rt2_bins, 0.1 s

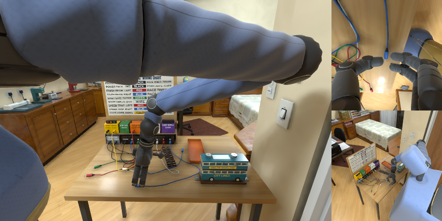R 447 -321 45, 0 22 -97, -100 5 1, 14, tips 0 -19 159, 15 18 160, -15 18 160. Base. Camera -122 -425 556, 95 -4 -31, -5 -100 -2

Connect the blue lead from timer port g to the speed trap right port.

0 128 128 123 121 129 129 231 128 128 128 128 128 128 128 128 128 128 128 128
